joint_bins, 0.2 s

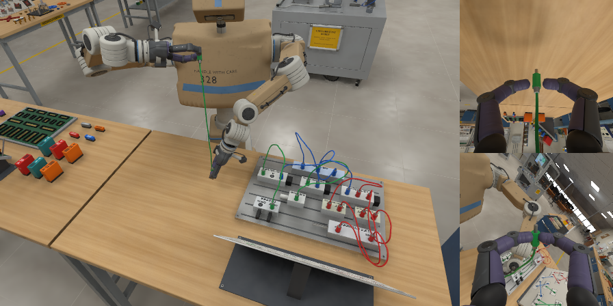R joints 109 35 -68 80 -41 61 138, 386 -50 530, -26 95 -19, 71 32 63, 7, tips 0 -13 129, 0 10 130. L joints 102 -4 -121 71 -35 27 -9, 423 -56 76, -8 -44 -89, 99 -13 -2, 19, tips 0 18 130, 0 -17 130. Torso joints 474. Base. Camera 1181 42 871, -73 -2 -68, 1 100 -4

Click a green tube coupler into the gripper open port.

128 128 128 128 128 128 128 0 128 128 128 128 128 128 128 128 128 128 128 128 128 32 128 130 128 128 130 128 128 128 128 128
